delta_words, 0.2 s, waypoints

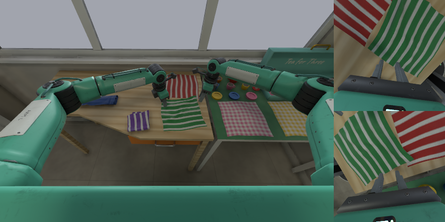R 203 579 548, -19 98 -9, 25 14 96, 35. L -20 584 515, 13 99 4, 43 -2 -90, 34. Base. Head 0 52. Camera 1395, 0 79 61, 100 0 0

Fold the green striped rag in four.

R left 2 down 2 near 9 tipaway 3 ccw 8 tipleft 1 L left 2 down 2 near 12 tipaway 1 cw 7 tipright 1 B500500500
